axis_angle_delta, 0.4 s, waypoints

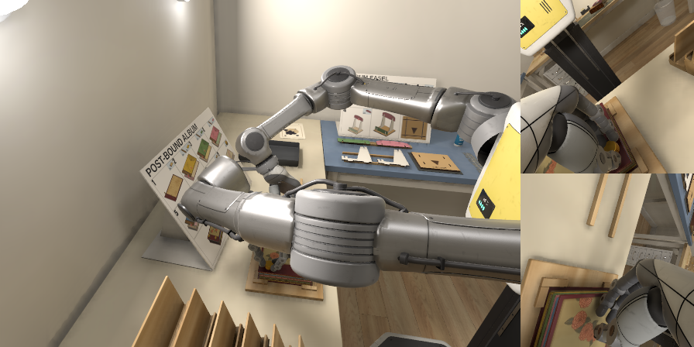R 538 -122 865, -28 72 -64, -69 -61 -39, 8, tips 17 38 135, 26 63 135, 7 63 135, -11 44 71. L 574 35 861, 0 0 -100, 100 -2 0, 11, tips 16 -38 134, 26 -65 135, 7 -65 135, -11 -44 68. Base. Camera 535 551 1411, 11 -85 -52, -99 -15 4

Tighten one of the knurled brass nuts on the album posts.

right position: 0.0 -0.1 -0.3; rotation: -0.93 -0.30 0.21 0.1; gripper: 1.3; thumb: 0.0 0.0 0.0; index: 0.3 1.0 0.3; middle: 0.0 0.0 0.1; ring: 0.0 0.0 0.1
left position: 0.0 -0.1 0.0; rotation: 0.01 0.00 -1.00 47.7; gripper: 0.0; thumb: 0.1 -1.6 -0.6; index: -0.1 0.6 -0.2; middle: 0.0 0.6 -0.3; ring: 0.0 -0.1 -0.5
base: 0.0 0.0 0.0
